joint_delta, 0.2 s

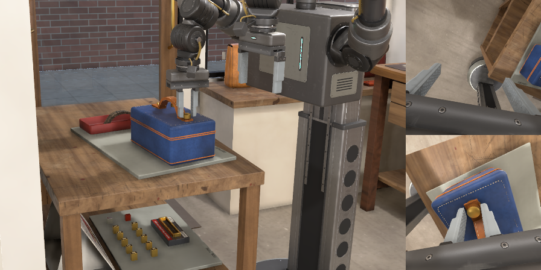R joints 119 -4 -114 89 -63 29 109, 504 13 150, 0 0 -100, 97 -25 0, 27. L joints 143 32 -131 100 -75 41 148, 505 311 291, 0 0 -100, 0 -100 0, 110. Torso joints 706. Base. Camera 1416 1322 586, -57 -77 -30, -81 59 2

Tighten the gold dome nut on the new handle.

R521492466506543519237500
